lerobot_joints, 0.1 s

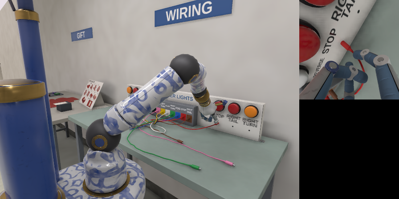R joints 51 48 59 93 -80 33 -128, 706 -138 87, 64 -11 -76, -75 12 -65, 24, tips 0 26 111, 15 9 147, -15 9 146. Torso joints 501. Base. Camera -279 -465 426, 76 61 -22, 62 -78 -1
{"j1.pos": 51.2, "j2.pos": 48.1, "j3.pos": 58.5, "j4.pos": 93.2, "j5.pos": -79.7, "j6.pos": 32.7, "j7.pos": -127.5, "grip.pos": 17, "thumb_x.pos": 0.0, "thumb_y.pos": 25.7, "thumb_z.pos": 110.7, "index_x.pos": 15.1, "index_y.pos": 8.8, "index_z.pos": 146.5, "middle_x.pos": -15.0, "middle_y.pos": 8.7, "middle_z.pos": 146.1, "t1.pos": 500.8, "forward.pos": 0.0, "left.pos": 0.0, "turn_left.pos": 0.0}

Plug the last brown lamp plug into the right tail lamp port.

{"j1.pos": 47.9, "j2.pos": 40.5, "j3.pos": 55.2, "j4.pos": 99.4, "j5.pos": -82.6, "j6.pos": 35.9, "j7.pos": -109.3, "grip.pos": 17, "thumb_x.pos": 0.0, "thumb_y.pos": 25.7, "thumb_z.pos": 110.6, "index_x.pos": 14.9, "index_y.pos": 8.8, "index_z.pos": 146.5, "middle_x.pos": -15.4, "middle_y.pos": 9.1, "middle_z.pos": 146.2, "t1.pos": 500.9, "forward.pos": 0.1, "left.pos": 0.0, "turn_left.pos": 0.0}
